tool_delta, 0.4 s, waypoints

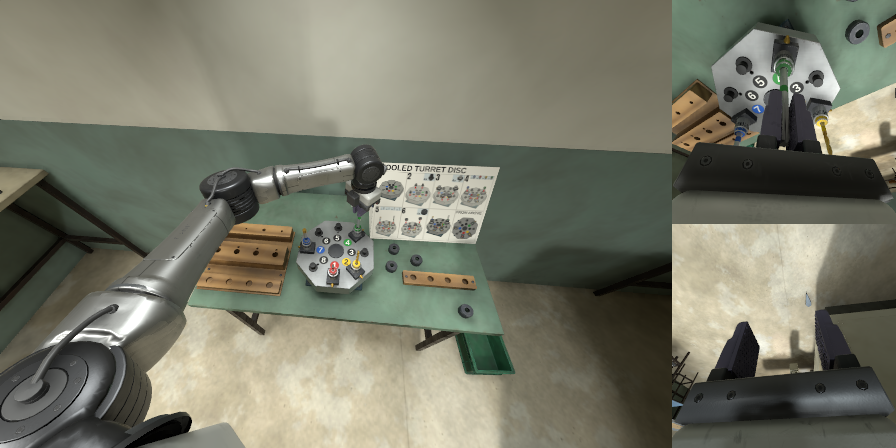R 419 364 -212, 0 100 0, 100 0 -3, 61. L 76 534 451, 0 100 0, 64 0 -77, 9. Base. Head 40 54. Camera 765, 0 80 59, 100 0 0

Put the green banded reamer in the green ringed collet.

R500500500 L500500525500500500491 B500500500 E500500
